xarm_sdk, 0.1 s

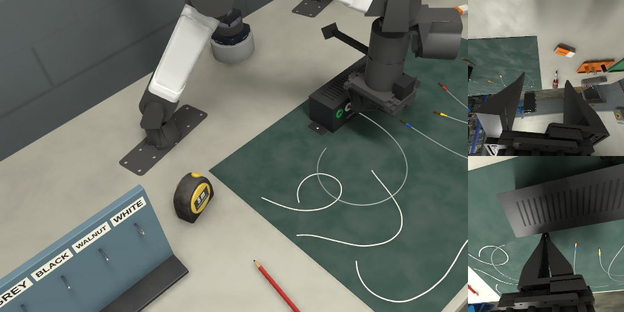R 367 -88 48, -7 2 -100, 19 98 1, 3. L 322 297 111, 54 -2 -84, 34 92 20, 75. Camera 672 -683 641, -51 47 -72, 77 62 -15
right.set_servo_cartesian([366.7, -87.5, 48.2, 179.7, -4.3, 168.9])
right.set_gripper_position(32)
left.set_servo_cartesian([321.6, 297.2, 111.2, 166.8, 30.2, 152.8])
left.set_gripper_position(850)

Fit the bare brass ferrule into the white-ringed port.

right.set_servo_cartesian([365.3, -87.3, 48.2, 179.6, -4.4, 168.7])
right.set_gripper_position(0)
